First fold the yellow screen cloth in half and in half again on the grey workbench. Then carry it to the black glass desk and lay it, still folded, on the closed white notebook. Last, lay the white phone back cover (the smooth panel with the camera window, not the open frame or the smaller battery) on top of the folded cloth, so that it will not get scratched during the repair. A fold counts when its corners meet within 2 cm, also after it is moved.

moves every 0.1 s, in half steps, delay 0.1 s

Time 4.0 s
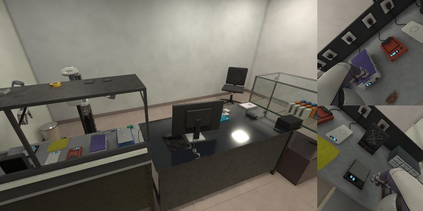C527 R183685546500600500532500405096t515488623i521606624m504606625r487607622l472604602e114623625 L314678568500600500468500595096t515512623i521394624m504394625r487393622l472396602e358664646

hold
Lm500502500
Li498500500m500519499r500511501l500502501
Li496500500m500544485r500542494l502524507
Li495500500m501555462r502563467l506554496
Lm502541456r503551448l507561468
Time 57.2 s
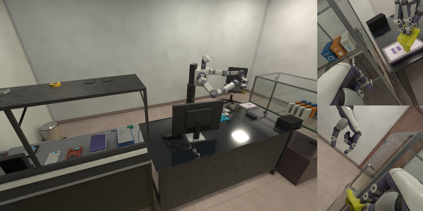C527 R794695742539591516584458534000t513539625i525548625m506552626r490543556l478542551e683698716 L821697790490598481461513591021t515479624i515428625m506457574r490460566l479460559e787675894

hold
hold
hold
hold
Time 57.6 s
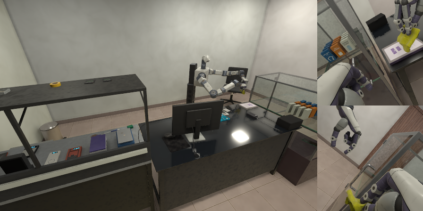C527 R794695741539591516584458534000t513539625i525548625m506552626r490543556l478542551e683698716 L821697789490598481461513591021t515479624i515428625m506457574r490460566l479460559e787675894

hold
R514512475500510500500
R532524449500520500500
R546534427500530500500
R552540416500536500500
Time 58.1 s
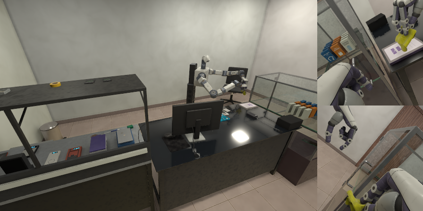C527 R797697737540591513586458529000t513539625i525548625m506552626r490543556l478542551e684698716 L821697789490598481461513591021t515479624i515428625m506457574r490460566l479460559e787675894

R556542409500538500500
R557544407499538499500
R556550409499540499500
R546560413500538497500
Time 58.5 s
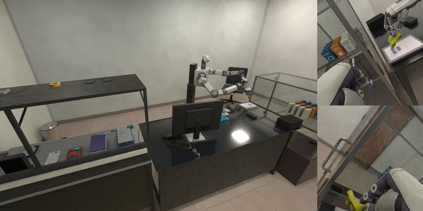C527 R807705720541591504591458508000t513539625i525548625m506552626r490543556l478542551e689699719 L821697789490598481461513591021t515479624i515428625m506457574r490460566l479460559e787675894

R522578434499524490500
R490592459497510483500
R459594481497504480500
R441574497497502480500
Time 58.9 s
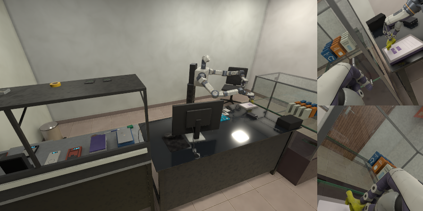C527 R813720706546589497588454493000t513539625i525548625m506552626r490543556l478542551e690704723 L821697789490598481461513591021t515479624i515428625m506457574r490460566l479460559e787675894

R441550505497500483500
R452532505499500487500
R473516504
R489506503500500497500
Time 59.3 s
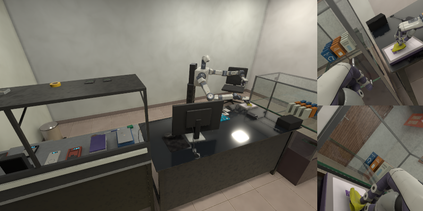C527 R802731706556583495582444493000t513539625i525548625m506552626r490543556l478542551e675713723 L821697789490598481461513591021t515479624i515428625m506457574r490460566l479460559e787675894

hold
R500500500
hold
Rt503519493i497494498m500493496r500500501l500500501
Rt502505497i499505501m500503498r500499504l501499503
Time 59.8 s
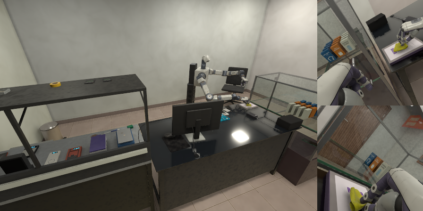C527 R801731706557582495582443493000t513539625i525548625m506552626r490543556l478542551e673714723 L821697789490598481461513591021t515479624i515428625m506457574r490460566l479460559e787675894

Rt502489499i500516502m500515500r500498508l501498507
Rt501483499i500520500m500518500r500499505l500498504
Rt501482500i500518500m500515500
Rt500491500i499509499m500507500r500500502l500500502
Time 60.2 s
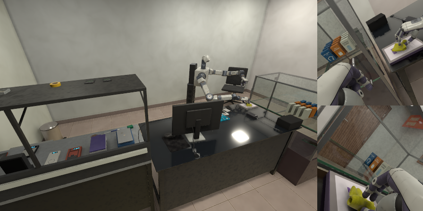C527 R801731706557582495582443493023t515528624i524565626m506568625r490541562l478539556e673714723 L821697789490598481461513591021t515479624i515428625m506457574r490460566l479460559e787675894

Rm500502500
Rr500500502
Rr500500502l501500502
hold
Rt500499500r500499501
Rr500499501
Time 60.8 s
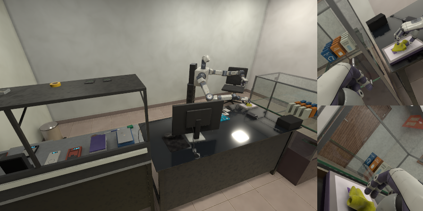C527 R801731706557582495582443493033t515523624i524571626m506572625r490540566l479539560e673714723 L821697789490598481461513591021t515479624i515428625m506457574r490460566l479460559e787675894

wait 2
R494496500501500504500t500499501
R482484501500500511500
R469468497501500521500
R459452493503500528500
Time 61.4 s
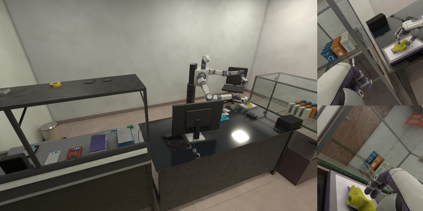C527 R798730706553585495584447493034t515522625i524571626m506572625r490540566l479539560e672713722 L821697789490598481461513591021t515479624i515428625m506457574r490460566l479460559e787675894

R453442484504500535500
R456438476504500538500t500501499
R465442473504500535500
R472450474504500530500
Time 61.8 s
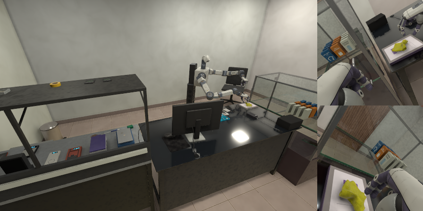C527 R789719703532595497594468491034t515523625i524571626m506572625r490540566l479539560e672705716 L821697789490598481461513591021t515479624i515428625m506457574r490460566l479460559e787675894

R480466483501498521500
hold
R496496499500500503500
hold
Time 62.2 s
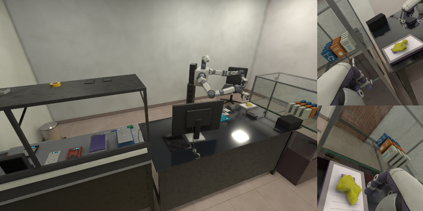C527 R785714700521598498597479492033t515523624i524571626m506572625r490540566l479539560e675697713 L821697789490598481461513591021t515479624i515428625m506457574r490460566l479460559e787675894

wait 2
Rt500496501i500505501m500496498
Rt500486502i498517502m499483487
Rt500474501i494527500m499476470
Rt500471498i493527497m500478456
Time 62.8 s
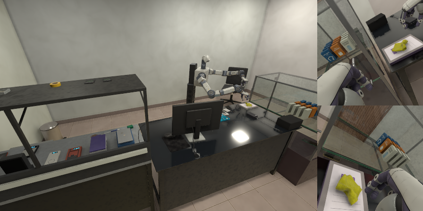C527 R785714700521598498597479491038t515518625i523578627m506565621r490540566l479539560e675697713 L821697789490598481461513591021t515479624i515428625m506457574r490460566l479460559e787675894

Rt500478497i494518496m501489468
Rm501497484
Rm500499494
Rm500500496
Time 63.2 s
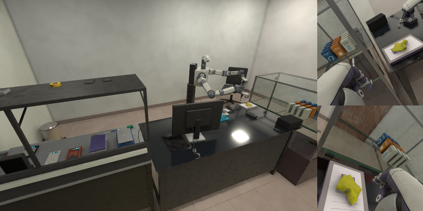C527 R785714700521598498597479491071t515489623i516605624m506543579r490540566l479539560e675697713 L821697789490598481461513591021t515479624i515428625m506457574r490460566l479460559e787675894

R503500500501502501500t500505502i499494502
R511504503504510501500t500516502i499488502
R521508507506518503500t500515501i500488501
R527512510508524503500i500489500
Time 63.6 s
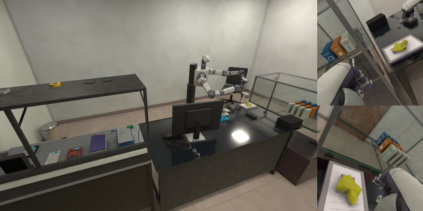C527 R786714700520598499597480489064t515493624i515600626m506543575r490540566l479539560e676697713 L821697789490598481461513591021t515479624i515428625m506457574r490460566l479460559e787675894

R527512510510526504500i500490500
R527512510510526504500i500488500
R527512510508526503500t500502498i500489500
R527512510508526503500t500509500i500489500
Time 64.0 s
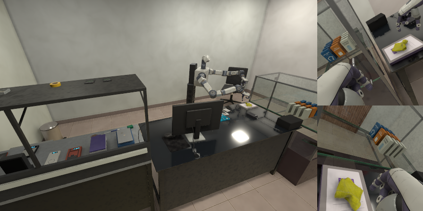C527 R791716702518598502594484471045t515504625i515584626m506543575r490540566l479539560e682699716 L821697789490598481461513591021t515479624i515428625m506457574r490460566l479460559e787675894

R525512509508526503500t500511500i500489500
R527510510510526504500t500511500i500494500
R527512510510526504500t500509500i500496500
R527512510510526504500t500501500i500498500
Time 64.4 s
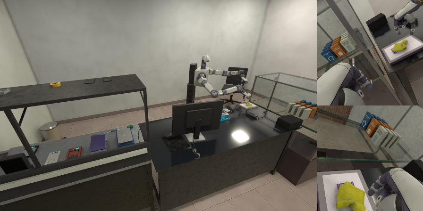C527 R796718704516599505588488454028t515515625i515572626m506543575r490540566l479539560e688699719 L821697789490598481461513591021t515479624i515428625m506457574r490460566l479460559e787675894

R525512509508526503500t501508498i502487497m500500498r500500499l500500499e534494517
R524510510508526503500t500504500i500499500m500501500r500501500l500499500e534494517
R524510510507526504500t500504500e537492520
R525512512508526506500t500508499i500495499m500500499r500500499l500500499e539492523
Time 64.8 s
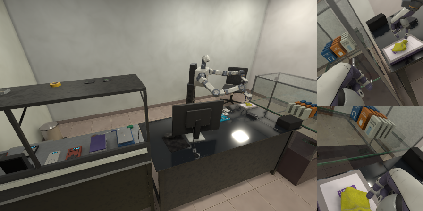C527 R801721706515599509579494439017t515522624i516564624m506543574r490540566l479539559e695699723 L821697789490598481461513591021t515479624i515428625m506457574r490460566l479460559e787675894

R527512510510526504500t500501500i500502500m500499500r500499500l500501500
R527512510508526503500m500500501
R525510509508526503500i499506501m500500501r500500501l500500501
R527512510508526503500i499502500
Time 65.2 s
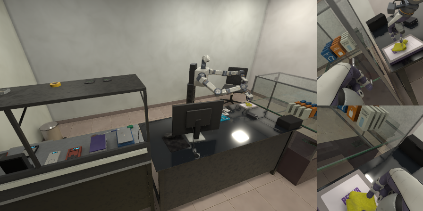C527 R806723708514598512567500426016t515525624i516568625m506543574r490540566l479539559e703697728 L821697789490598481461513591021t515479624i515428625m506457574r490460566l479460559e787675894

R527512510510526504500
R524512510508526503500
R523510509507524504500
R514506506
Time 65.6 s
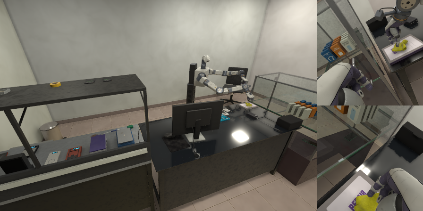C527 R811725711514598516553507415018t515524624i515570625m506543574r490540566l478539560e710694733 L821697789490598481461513591021t515479624i515428625m506457574r490460566l479460559e787675894

R506502503501506501500
R500500500
hold
hold
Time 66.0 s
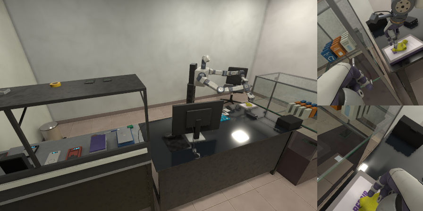C527 R813726711514598517546509412018t515524624i515570625m506543574r490540566l478539560e713693736 L821697789490598481461513591021t515479624i515428625m506457574r490460566l479460559e787675894

R501510501501496499500
R501520504501492499500
R500528503501492499500
R500528503500494500500
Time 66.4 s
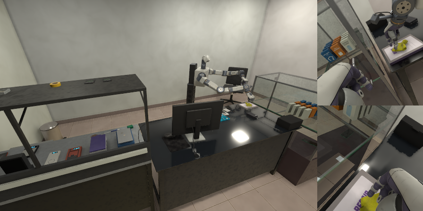C527 R813728712514597518549509413018t515524624i515570625m506543574r490540566l478539560e713694736 L821697789490598481461513591021t515479624i515428625m506457574r490460566l479460559e787675894

R499526501
R500524503500498500500
R500514500
hold
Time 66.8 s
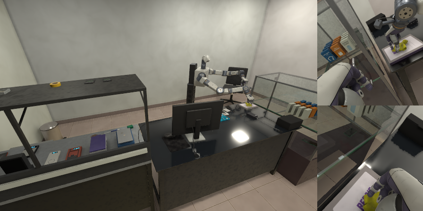C527 R813733712513597519551509415018t515524624i515570625m506543574r490540566l478539560e712696736 L821697789490598481461513591021t515479624i515428625m506457574r490460566l479460559e787675894

hold
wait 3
R500502500
hold
hold
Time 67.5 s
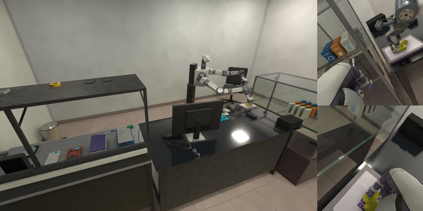C527 R813734712514597519551509415018t515524624i515570625m506543574r490540566l478539560e712696736 L821697789490598481461513591021t515479624i515428625m506457574r490460566l479460559e787675894

R501502501
hold
R500502500
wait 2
R500502500t500511500i501490500
R500504500t501510498i501491498m500500499r500500499l501500499
Rt500503500i500497500m500501500l501500500
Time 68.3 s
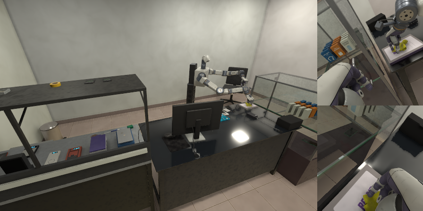C527 R813734712514597519551509415015t515526624i515568625m506543574r490540566l478539560e712696737 L821697789490598481461513591021t515479624i515428625m506457574r490460566l479460559e787675894

Rt500502500i500497500
Rt499500501i499500501
R500502500t500503501i500498501
Rt501509498i501492498m500499499l500500499
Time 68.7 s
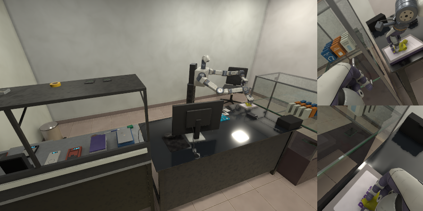C527 R813734712514597519551509415006t515532624i516561625m506544574r490540566l479539560e712696737 L821697789490598481461513591021t515479624i515428625m506457574r490460566l479460559e787675894

Rt503525490i505476490m500500497r500500498l500500498
Rt504532484i506469484r500500497l500500497
Rt502521491i504480491m500500497r500500497
Rt501516493i503485493m500500497r500500497l501500497
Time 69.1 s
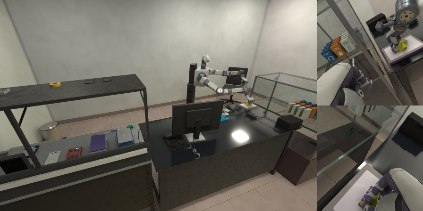C527 R813735712513597519551509415000t516540622i517553623m506544572r490540564l479539558e712697737 L821697789490598481461513591021t515479624i515428625m506457574r490460566l479460559e787675894

Rt501513495i502488495m500500497r500500497
Rt501509497i502492497m500500497r500500497l501501498
Rt501506499i501495499m500500497r500500497l500500498
Rt500503499i500498500m500500497l500500498
